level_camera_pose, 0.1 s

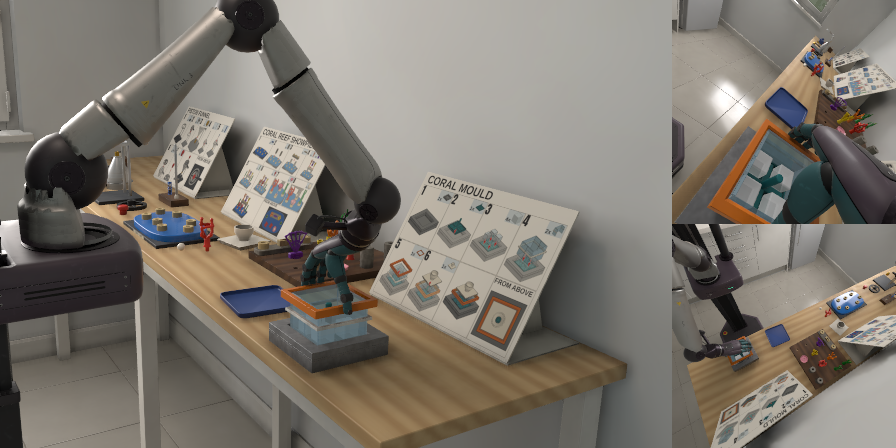R -5 474 1288, -3 100 2, -53 -3 85, 96, tips 16 -23 117, 21 116 118, 5 116 120, -13 115 117, -28 106 101. Base. Camera 573, 1 25 97, 100 -3 0
R499619572497600502447497585096t500500500i500500500m500500500r500500500l500500500 B500500500

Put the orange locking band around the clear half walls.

R499620572t497504501i500495502m500492502r501491503l500501499
